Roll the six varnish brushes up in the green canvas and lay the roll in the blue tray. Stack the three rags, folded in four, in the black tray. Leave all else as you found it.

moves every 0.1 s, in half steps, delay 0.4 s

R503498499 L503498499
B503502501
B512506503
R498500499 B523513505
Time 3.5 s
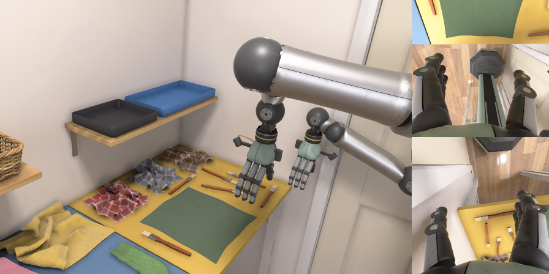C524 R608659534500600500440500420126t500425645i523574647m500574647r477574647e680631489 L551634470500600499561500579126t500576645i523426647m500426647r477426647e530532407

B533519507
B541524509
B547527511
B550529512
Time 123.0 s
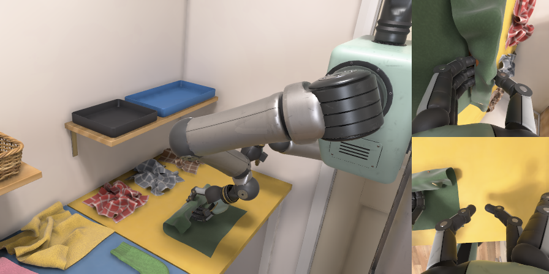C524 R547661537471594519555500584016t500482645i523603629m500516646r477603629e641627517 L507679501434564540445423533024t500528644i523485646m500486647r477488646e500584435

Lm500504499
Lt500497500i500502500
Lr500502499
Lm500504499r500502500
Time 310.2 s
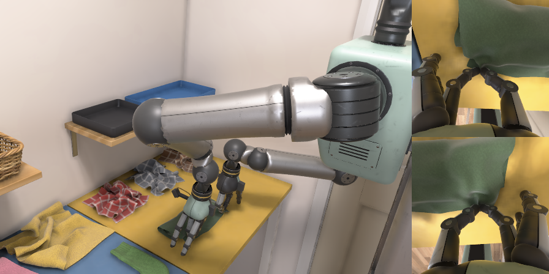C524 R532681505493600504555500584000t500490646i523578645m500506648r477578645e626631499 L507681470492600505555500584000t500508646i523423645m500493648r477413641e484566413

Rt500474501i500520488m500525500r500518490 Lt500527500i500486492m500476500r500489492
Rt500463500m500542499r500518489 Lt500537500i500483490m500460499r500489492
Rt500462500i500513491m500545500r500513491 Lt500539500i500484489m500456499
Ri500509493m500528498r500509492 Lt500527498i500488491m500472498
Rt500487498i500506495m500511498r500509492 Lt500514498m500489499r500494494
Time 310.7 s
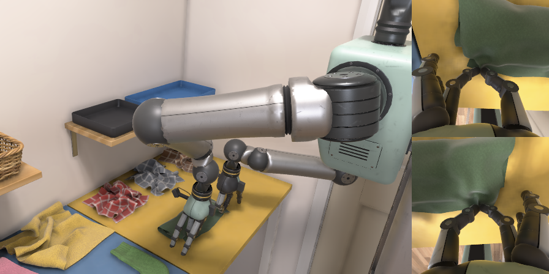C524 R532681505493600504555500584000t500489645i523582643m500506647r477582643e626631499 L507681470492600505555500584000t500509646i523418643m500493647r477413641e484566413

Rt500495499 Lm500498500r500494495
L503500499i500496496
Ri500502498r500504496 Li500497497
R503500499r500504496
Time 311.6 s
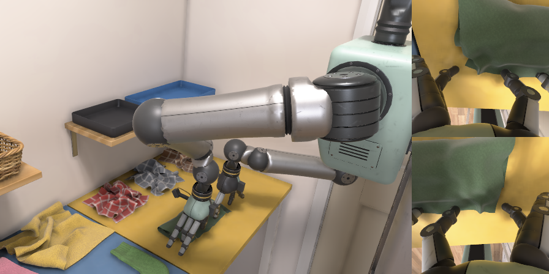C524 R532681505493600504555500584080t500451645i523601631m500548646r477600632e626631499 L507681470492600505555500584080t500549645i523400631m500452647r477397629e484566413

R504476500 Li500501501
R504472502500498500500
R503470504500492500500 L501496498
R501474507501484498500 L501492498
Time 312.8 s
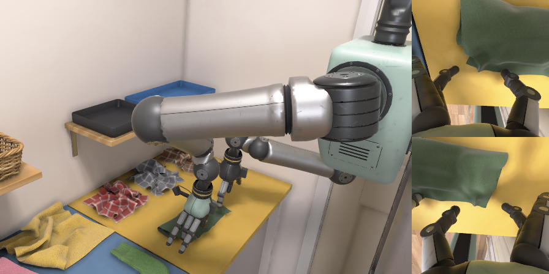C524 R532670510494600504531498595080t500451645i523601631m500548646r477600632e623631499 L508678469492600505555500584080t500549645i523398629m500452647r477397629e483564412

R496490516503466499500 L489472492
R494494515502466496500 L488470489
R495498513502466496500 L484468487
R494500515501466498500 L484466487
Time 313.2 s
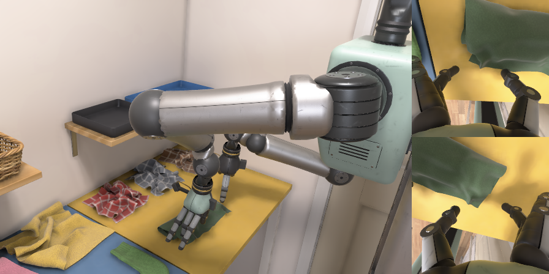C524 R531666514494600503505497600080t500451645i523601631m500548646r477600632e621631497 L507673468492600505555500584080t500549645i523398629m500452647r477397629e482560411

R494500515501466498500 L484468487
R496500516501466498500 L484470487500496500500
R496502516501466498500 L484472487501492498500
R494502515501466498500 L485476490501490498500
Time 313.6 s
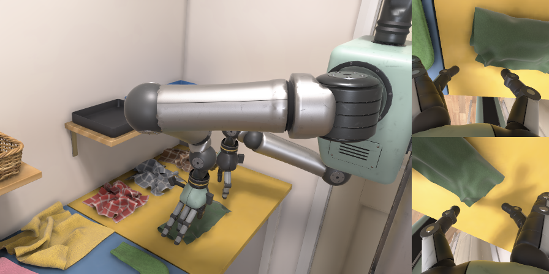C524 R530666517495600504479495598080t500451645i523601631m500548646r477600632e618630496 L503667466492600505555500584080t500549645i523398629m500452647r477397629e480555406

R494500515501466498500 L486480493501488498500
R494500515501466498500 L487482495500484500500
R494500515501468498500 L487484495498480499500
R494500515500468500500 L489486494499482497500
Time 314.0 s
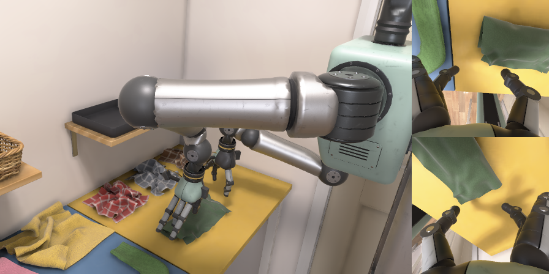C524 R528666520495600503454495589080t500451645i523601631m500548646r477600632e614630495 L499660463493600505551499586080t500549645i523398629m500452647r477397629e479551401

R497500514501468498500 L491488495501484498500
R495500513501468498500 L493490496501486498500
R496500512501474498500 L495492497500488500500
R498500508500482500500 L496494498500492500500
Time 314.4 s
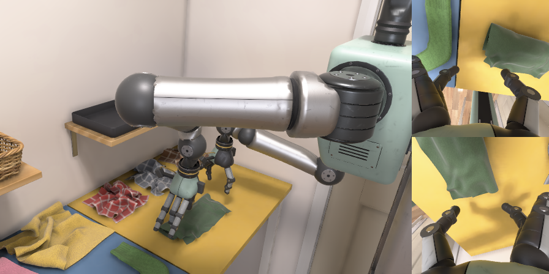C524 R526666523496600503435496576080t500451645i523601631m500548646r477600632e612629495 L496657462493600504541499591080t500549645i523398629m500452647r477397629e479550399

R500500504500488500500 L498496499
R501498503 L501496498500498500500
hold
hold
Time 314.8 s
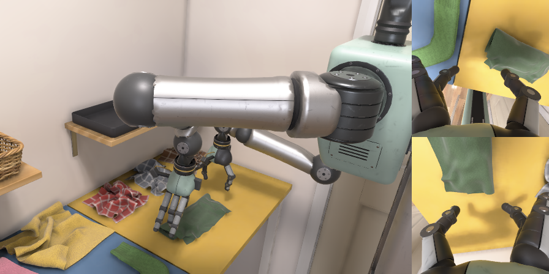C524 R525667526497600502418496558080t500451645i523601631m500548646r477600632e608629495 L494655461494600504531498595080t500549645i523398629m500452647r477397629e479549397

L502500501500492500500
L501500503501482498500
L499498502501466498500
L499498502503448499500
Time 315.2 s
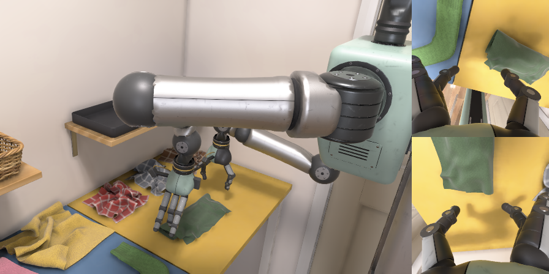C524 R525667527497600502416496555080t500451645i523601631m500548646r477600632e608628495 L494655461494600504529498596080t500549645i523398629m500452647r477397629e479549396

L497498505504434497500e501508503
L495498504505424496500
L495498504505420496500
L495498504504416497500
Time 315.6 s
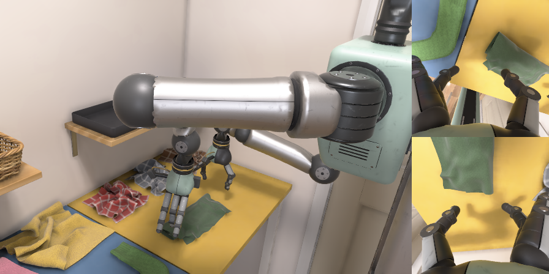C524 R524667527497600502416496555080t500451645i523601631m500548646r477600632e608628495 L493655461494600503509497600080t500549645i523398629m500452647r477397629e479550396

L494498506502416496500
L497500505503416495500e502512505
L496500507504416497500
L495502504504416497500
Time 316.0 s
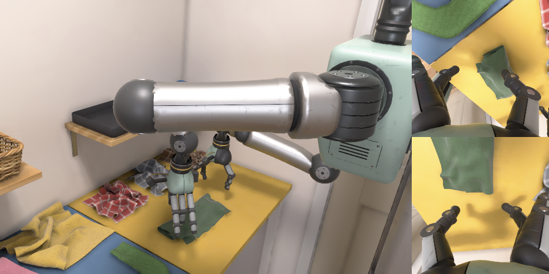C524 R525667527497600502416496555080t500451645i523601631m500548646r477600632e608628495 L492655462495600504453494588080t500549645i523398629m500452647r477397629e479553395

L497502505504416497500
L494502506504414497500e500494513
L494502506502416496500e499490515
L495502509502418496500e501506507
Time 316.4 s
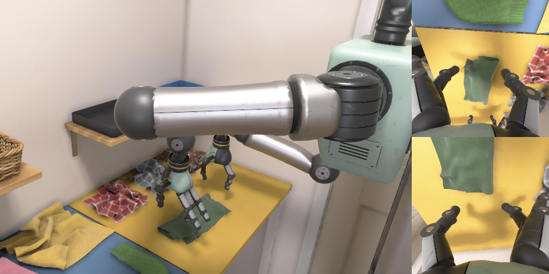C524 R525667527497600502416496555080t500451645i523601631m500548646r477600632e608628495 L490655463495600503410495542080t500549645i523398629m500452647r477397629e480556396

L496504507504418497500e503516504
L495504504504416497500e502504510
L495504504504416497500e501496512
L496506507504416497500
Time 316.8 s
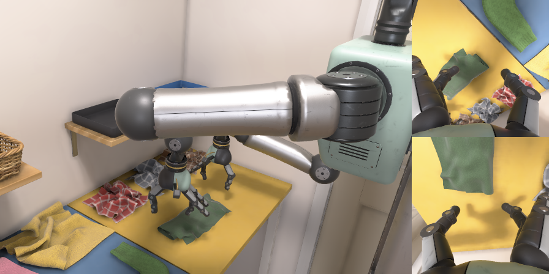C524 R525667527497600502416496555080t500451645i523601631m500548646r477600632e608628495 L489656465496600502402497479080t500549645i523398629m500452647r477397629e480557398

L498510508502414496500
L499512506502416496500
L496514507503416499500
L497516505503416499500e504518509
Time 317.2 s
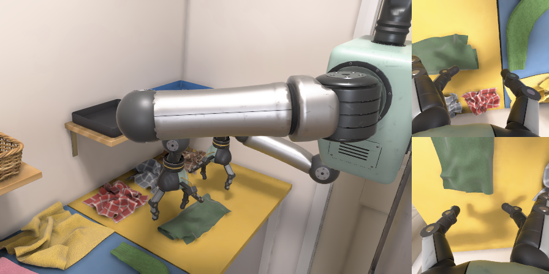C524 R524667527497600502416496555080t500451645i523601631m500548646r477600632e608628495 L487657466497600502434499425080t500549645i523398629m500452647r477397629e480558398

L501516507503416499500
L498516508503416499500e502508513
L499518506504416497500e502506513
L498514508504420497500
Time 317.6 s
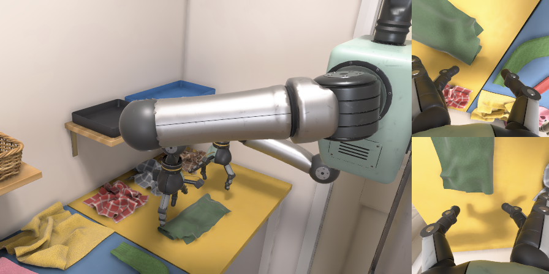C524 R524667527497600502416496555080t500451645i523601631m500548646r477600632e608628495 L486661468497600502493502400080t500549645i523398629m500452647r477397629e481563399

L499514506503430499500
L500512504503442499500
L501506503503458499500
L502502501500474500500
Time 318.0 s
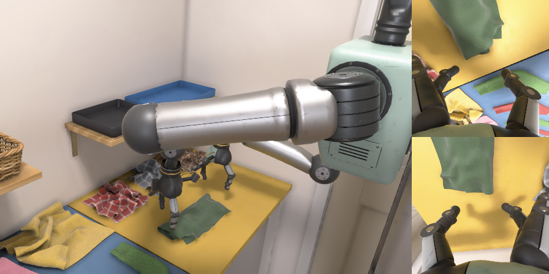C524 R525667527497600502416496555080t500451645i523601631m500548646r477600632e608628495 L486665470497600502554503416080t500549645i523398629m500452647r477397629e482566401

hold
hold
hold
R502504496t500503500i500502498m500496501r500503497 L504502500t500497500m500503500
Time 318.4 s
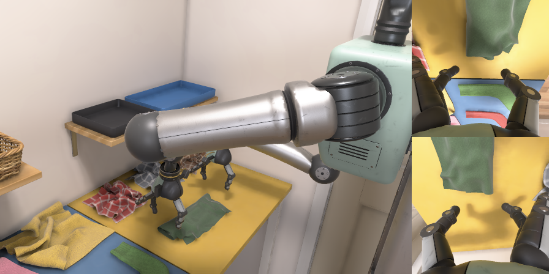C524 R524667527497600502416496555080t500451645i523601631m500548646r477600632e608628495 L485667471497600502582504443080t500549645i523398629m500452647r477397629e483569401

R504508493t500506500m500492501 L506508501t500493500m500507500
R504514488t500510500m500489500 L510514503t500490500m500510500
R503518486498500499500t500510500i500502498m500489500r500503497 L514516503500502500500t500499500m500503500
R504520484t500508500m500495500 L516518504t500493500i500502501m500512499r500502502
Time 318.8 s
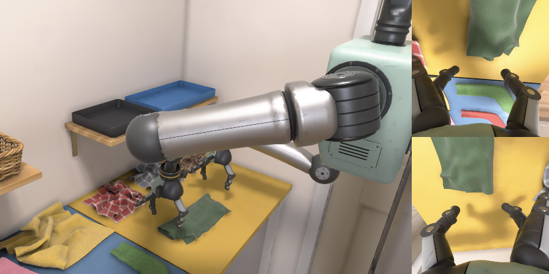C524 R524667527497600502416496555079t500451645i523601631m500548646r477600632e608628495 L485668471497600502584503445079t500549645i523398629m500452647r477397629e483569402

R504520484t500504500m500495500 L514518503498502499500t500503500i500500499m500502500r500501500
R504520484500500500500t500501500m500499500 L515518501498504499500t500499500i500499499m500504500
R503520486t500505499i500501499m500490498r500503497 L514518503t500497500r500499499
R502520488t500501500i500502498m500499500r500504497 L512518504t500495500i500499500m500508499
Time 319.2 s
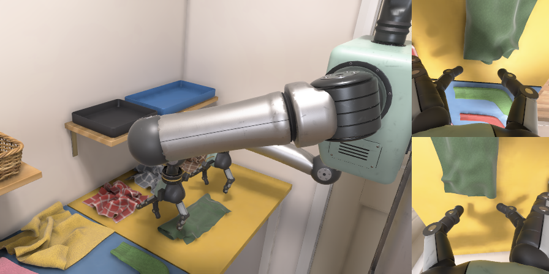C524 R525671524498600501416497555059t500460645i523600631m500537647r477599632e610629494 L488672471497600502583503444066t500543645i523398630m500460647r477397629e484572403

R502520492t500504499m500494499 L508518502t500486498i500505505m500520496r500499499
R502522496t500501500i500504496m500503501 L506520501t500498500i500501501m500499500r500497497e504506509
R499520497500500500500 L504520502t500499500r500496497
R499518497 L504518502i500498498r500496496
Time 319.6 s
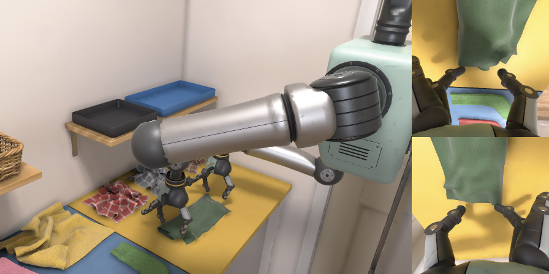C524 R525676521498600501416498555050t500464645i523600632m500531646r477599633e612629494 L490676472498600501582502443059t500541645i523397628m500465646r477401632e485574405

R501516498i500503498 L504516500
R501514498 L502512501
R501510498i500503497 L502510501t500501500
R502504501500500500500 L503506499
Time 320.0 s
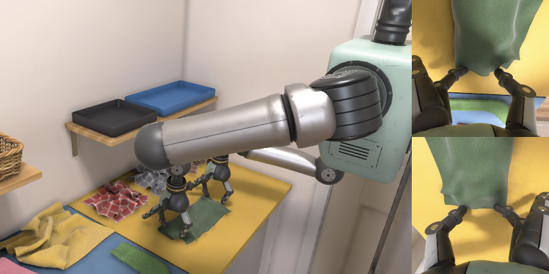C524 R525681520498600501416498555051t500464645i523600632m500533647r477602629e612629495 L491681472498600501582502443053t500537645i523398630m500466646r477399631e486576406

R503504499i500501499 L503504499
Rm500501500
R502504501
hold
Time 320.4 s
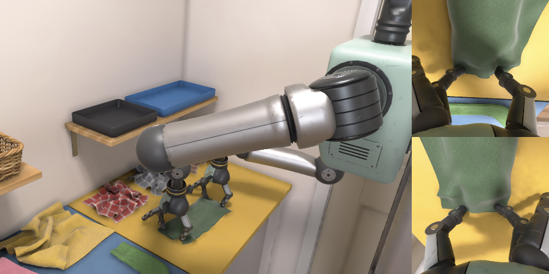C524 R525683520498600501416498555051t500465645i523602629m500533647r477602629e612629496 L491683473498600501582502443055t500537645i523398629m500464646r477398629e486577407

hold
Lt500502501
Rt500502500m500498500 L503504499500500500500t500498500m500502500
Rt500505500m500495500 Lt500496500m500505500
Lt500495500
hold
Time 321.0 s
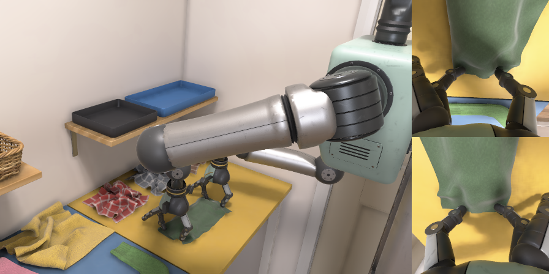C524 R525683520498600501416498555051t500464645i523603629m500533646r477602629e612629496 L491683473498600501582502443055t500537645i523397629m500464646r477397629e487577407

Rt500505500m500496500 Lt500495500m500505500
Rm500496500
Rt500504500m500496500 Lt500496500m500505500
Rt500504500m500496500 Lt500496500
Rt500504500m500496500 Lt500496500m500504500
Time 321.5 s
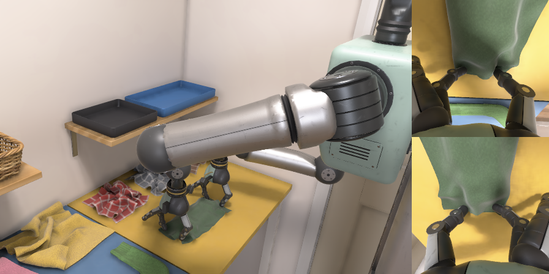C524 R525683520498600501416498555043t500469645i523603629m500529646r477602629e612629496 L491683473498600501582502443047t500533645i523397629m500468646r477397629e487577407

Rt500504500m500496500 Lt500496500m500504500
Rt500504500m500496500 Lt500496500m500504500
Rt500504500m500496500 Lt500496500m500504500
Rt500504500m500496500 Lt500496500m500504500
Rt500504500m500496500 Lt500496500m500504500
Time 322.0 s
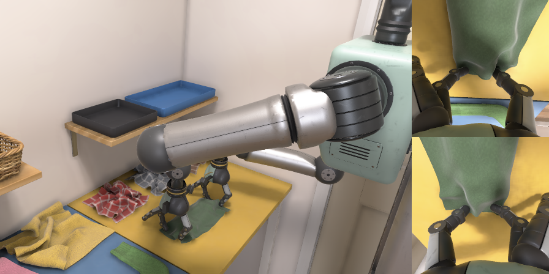C524 R525683520498600501416498555036t500472645i523603629m500526646r477602629e612629496 L491683473498600501582502443041t500530645i523397629m500472646r477397629e487577407

Rt500504500m500496500 Lt500496500m500504500
Rt500504501m500496501 Lt500496500m500504500
Rt500504501 Lt500496501m500504501
R503504499t500504500m500496500 Lt500496501m500504501
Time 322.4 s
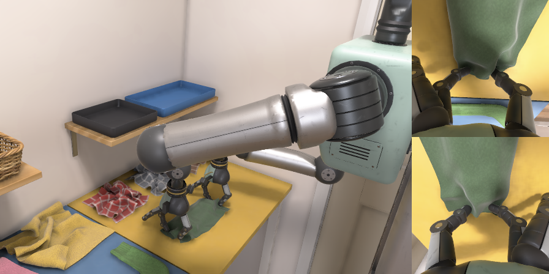C524 R525683520498600501416498555029t500475644i523603629m500522646r477602629e612629496 L491683473498600501582502443035t500527644i523397629m500475646r477397629e487577407

Rt500505500m500495500 Lt500496500m500504500
Rt500505500m500494500 Lt500495500m500505500
Rt500505500 Lt500495500m500505500
Rt500505500m500495500 Lt500495500m500505500
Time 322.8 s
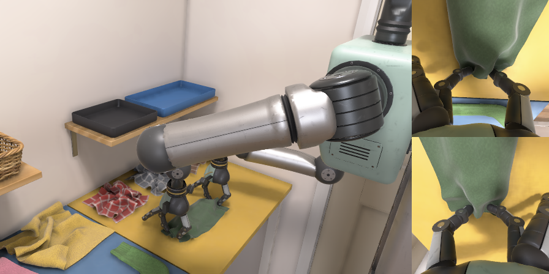C524 R524683520498600501416498555023t500479645i523603629m500519647r477602629e612629496 L491683473498600501582502443028t500524645i523397629m500478646r477397629e487577407

Rt500505500m500495500 Lt500495500m500505500
Rt500505500m500495500 Lt500495500m500505500
Rt500505500m500495500 Lt500495500m500505500
Rt500505500m500495500 Lt500495500m500505500
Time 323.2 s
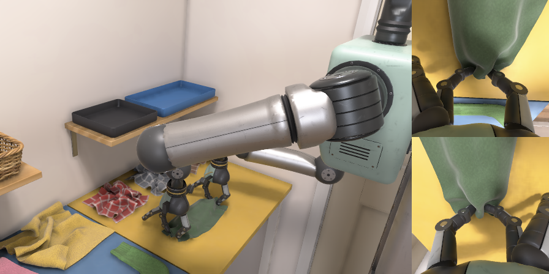C524 R524683520498600501416498555013t500484645i523603629m500515647r477602629e612629496 L491683473498600501582502443020t500520645i523397629m500482647r477397629e487577407

Rt500505500m500494500 Lt500495500m500505500
Rt500503499m500495498 Lt500495500m500505500
Rt500512495i500496504m500482492r500497503 Lt500499500m500503500
Rt500520490i500494505m500472484r500494505 Lt500492497i500502501m500511496r500502502
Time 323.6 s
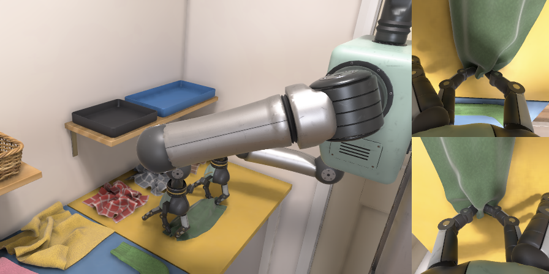C524 R524683520498600501416498555006t500487645i523603629m500511647r477602629e612629496 L491683473498600501582502443012t500516645i523397629m500486647r477397629e487577407

Rt500522488i500494505m500468481r500494505 Lt500484493i500506505m500523489r500504504
Ri500494505r500494505 Lt500478489i500506505m500531482r500506505
Ri500494505r500494505 L500504500500500500500i500506505m500527484r500506505
Ri500493505r500494505 Li500506505r500506505
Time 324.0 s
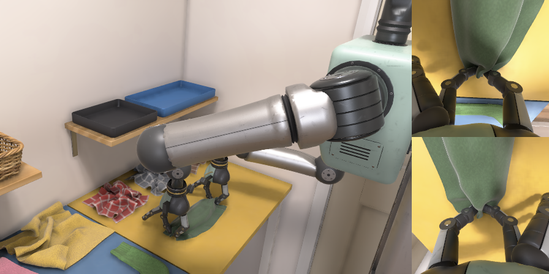C524 R525683520498600501416498555002t500489645i523602630m500509647r477602630e612629496 L491682473498600501582502443009t500514646i523398629m500487647r477397629e487577407

Ri500493505r500494504 Li500507505r500506505
R500504500r500496503 Li500507504r500507505
Ri500495503r500497502 Li500507504r500507505
Rm500470482r500496502 L502504501i500507504r500504503
